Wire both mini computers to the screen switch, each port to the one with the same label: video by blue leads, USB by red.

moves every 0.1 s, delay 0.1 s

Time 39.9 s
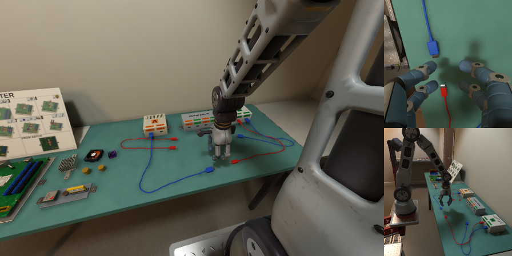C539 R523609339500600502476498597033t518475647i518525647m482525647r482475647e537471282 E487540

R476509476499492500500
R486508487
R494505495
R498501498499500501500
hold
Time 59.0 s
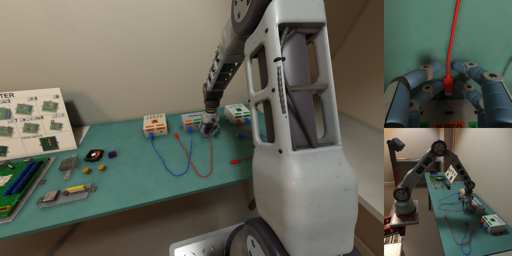C539 R522625389501600500403501477017t518482646i518515646m482515646r482485646e532493325 E487540

Rt500504500
R501503500t500508497i500489496m500488496r500512496
Rt500521489i500471483m500469484r500531483
Rt500530479i500459468m500455468r500545467
Rt500527482i500463471m500455468r500545467
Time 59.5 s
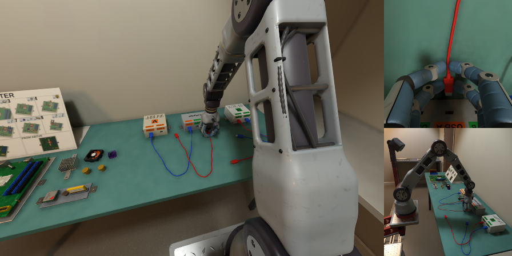C539 R522625389501600500403501477002t518490645i518509645m482515646r482486646e532493325 E487540

Rt500523486i500468478m500461475r500540474
Rt500521487i500467476m500459473r500542472
R500497500
R500490500
R500483500
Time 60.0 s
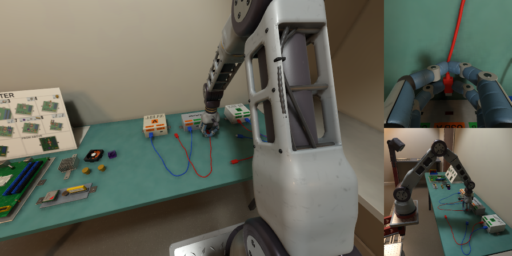C539 R522625389501600500403501477000t518495642i518505643m482513645r482487645e532493325 E487540

R500479499i500467477m500460474r500542473
R500483499t500521487r500541473
R500491500m500461474
Ri500468478m500461475
Rt500520487r500540474
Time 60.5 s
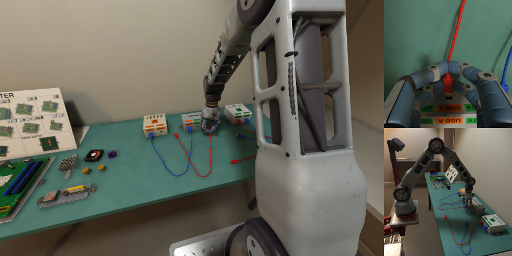C539 R522617389501600500403501477000t518495643i518505643m482513645r482487645e533489321 E487540

Rt500520488i500469479m500462476r500539475
R500502497500501501500t500525483i500463471m500456468r500546467
R501504492501501501500t500526482i500461469m500455466r500547465
R501505494i500461468m500454465r500547464
R499504503
R498504507
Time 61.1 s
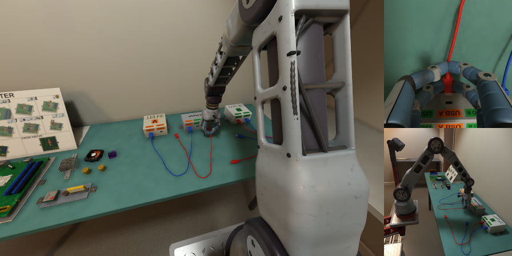C539 R523619387500600501403500478000t518495643i518505643m482513645r482487645e533489320 E487540

hold
hold
hold
R499499505
R498499510
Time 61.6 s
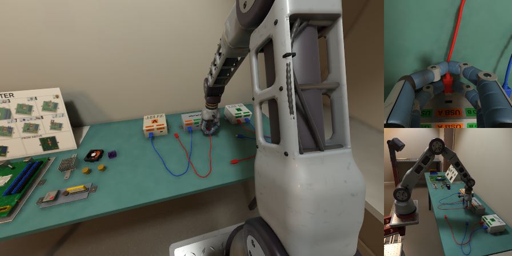C539 R522620389500600501403500478000t518495643i518505643m482513645r482487645e532490321 E487540

R498499510
R499499507
R499500506
R498501507
R498500505500501500500
